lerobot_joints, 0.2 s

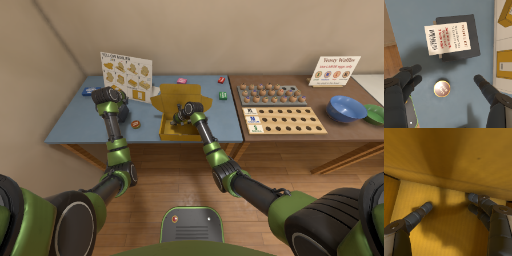R joints -23 27 77 34 -78 90, 655 66 842, 40 4 -91, 25 -97 6, 67, tips 0 -39 144, 12 45 147, -12 46 146. L joints 17 26 97 12 -76 138, 670 416 949, 19 30 -93, 94 -34 8, 99, tips 0 59 145, 12 -58 147, -12 -58 147. Torso joints 579. Base. Camera 103 -1 1575, 57 0 -82, 0 -100 0
{"right_j1.pos": -22.6, "right_j2.pos": 26.7, "right_j3.pos": 77.3, "right_j4.pos": 33.9, "right_j5.pos": -78.5, "right_j6.pos": 89.8, "right_grip.pos": 53, "right_thumb_x.pos": 0.0, "right_thumb_y.pos": -38.7, "right_thumb_z.pos": 144.4, "right_index_x.pos": 11.5, "right_index_y.pos": 45.0, "right_index_z.pos": 146.8, "right_middle_x.pos": -11.5, "right_middle_y.pos": 45.7, "right_middle_z.pos": 146.5, "left_j1.pos": 17.4, "left_j2.pos": 25.6, "left_j3.pos": 97.0, "left_j4.pos": 12.3, "left_j5.pos": -75.8, "left_j6.pos": 138.3, "left_grip.pos": 79, "left_thumb_x.pos": 0.0, "left_thumb_y.pos": 59.0, "left_thumb_z.pos": 145.4, "left_index_x.pos": 11.5, "left_index_y.pos": -57.6, "left_index_z.pos": 146.5, "left_middle_x.pos": -11.5, "left_middle_y.pos": -57.6, "left_middle_z.pos": 146.9, "t1.pos": 579.5, "forward.pos": 0.0, "left.pos": 0.0, "turn_left.pos": 0.0}

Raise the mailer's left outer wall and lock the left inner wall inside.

{"right_j1.pos": -24.8, "right_j2.pos": 32.1, "right_j3.pos": 67.6, "right_j4.pos": 32.1, "right_j5.pos": -73.9, "right_j6.pos": 89.4, "right_grip.pos": 63, "right_thumb_x.pos": 0.0, "right_thumb_y.pos": -50.7, "right_thumb_z.pos": 145.4, "right_index_x.pos": 11.5, "right_index_y.pos": 45.4, "right_index_z.pos": 146.9, "right_middle_x.pos": -11.5, "right_middle_y.pos": 45.4, "right_middle_z.pos": 146.5, "left_j1.pos": 19.4, "left_j2.pos": 38.9, "left_j3.pos": 74.2, "left_j4.pos": 2.3, "left_j5.pos": -70.2, "left_j6.pos": 155.0, "left_grip.pos": 79, "left_thumb_x.pos": 0.0, "left_thumb_y.pos": 59.3, "left_thumb_z.pos": 145.4, "left_index_x.pos": 11.5, "left_index_y.pos": -58.0, "left_index_z.pos": 146.5, "left_middle_x.pos": -11.5, "left_middle_y.pos": -58.0, "left_middle_z.pos": 146.8, "t1.pos": 578.8, "forward.pos": -0.2, "left.pos": -0.1, "turn_left.pos": 0.0}
